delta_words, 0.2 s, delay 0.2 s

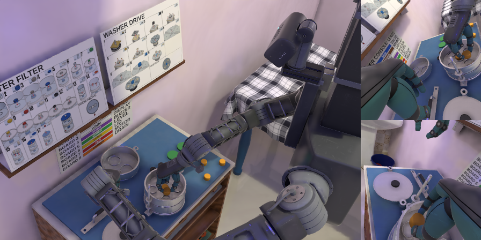R 31 1252 947, -1 99 -14, -100 -2 -9, 13, tips 15 26 124, 15 64 125, 7 44 67, -10 41 60. L -150 1143 835, 0 100 0, -8 0 -100, 26, tips 15 -26 124, 21 -67 126, 4 -67 125, -13 -68 121. Base. Camera 1390, 5 68 73, 100 -7 0

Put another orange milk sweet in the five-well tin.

R left 1 down 38 away 1 close 13t501507498i501494498m500500501r500500500 L right 0 open 1t500500500m499500500r500500500 B500500500
